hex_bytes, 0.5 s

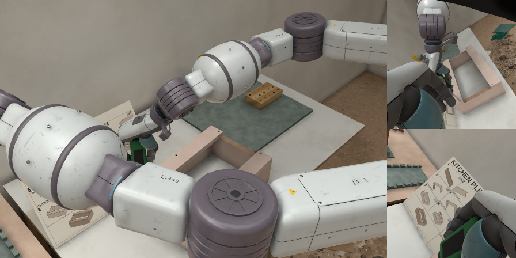R -156 825 863, 0 100 0, -96 0 26, 33, tips 5 30 151, 33 79 153, 11 88 154. L -250 670 657, -1 100 0, -59 0 -81, 51, tips 21 -22 153, 30 -93 155, 6 -93 155. Base. Camera 1078, 0 63 77, 100 0 0

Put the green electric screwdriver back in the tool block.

6BA8365888057F9924D577E28067FB7F57F47F780480580C800800800800800800923800800800800800800800800800800800800
